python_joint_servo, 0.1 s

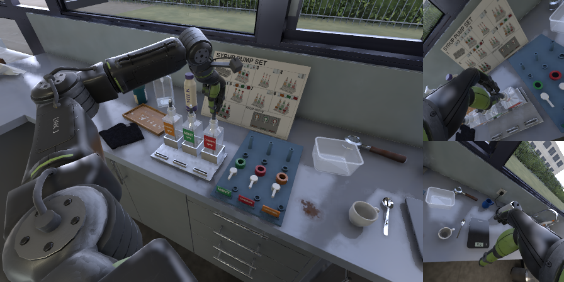R joints 98 23 -61 80 -120 100 -133, 585 -108 372, 0 0 -100, 100 0 0, 96, tips 15 -12 123, 21 106 124, 4 106 125, -13 107 122, -28 104 102. L joints 97 81 -85 97 74 -78 36, 470 487 219, -13 -3 -99, -93 -34 13, 2, tips 16 -38 124, 24 -57 125, 7 -54 125, -10 -43 56, -22 -42 51. Torso joints 452. Base. Head 48 41. Camera 80 65 579, 50 56 -66, 74 -67 0
right.servo_j([1.703, 0.400, -1.061, 1.397, -2.091, 1.748, -2.314])
right.gripper.move(0.096)
right.move_thumb(0.015, -0.012, 0.123)
right.move_index(0.021, 0.106, 0.124)
right.move_middle(0.004, 0.106, 0.125)
right.move_ring(-0.013, 0.107, 0.122)
right.move_little(-0.028, 0.104, 0.102)
left.servo_j([1.689, 1.415, -1.485, 1.689, 1.299, -1.360, 0.629])
left.gripper.move(0.002)
left.move_thumb(0.016, -0.038, 0.124)
left.move_index(0.024, -0.057, 0.125)
left.move_middle(0.007, -0.054, 0.125)
left.move_ring(-0.010, -0.043, 0.056)
left.move_little(-0.022, -0.042, 0.051)
torso.move(0.452)
base.move(0.000, 0.000, 0.000)
head.move(0.840, 0.712)

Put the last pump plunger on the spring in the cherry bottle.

right.servo_j([1.703, 0.399, -1.062, 1.394, -2.092, 1.746, -2.316])
left.servo_j([1.666, 1.484, -1.489, 1.799, 1.223, -1.275, 0.694])
left.gripper.move(0.000)
left.move_thumb(0.015, -0.048, 0.121)
left.move_index(0.022, -0.050, 0.123)
left.move_middle(0.007, -0.051, 0.124)
left.move_ring(-0.010, -0.042, 0.056)
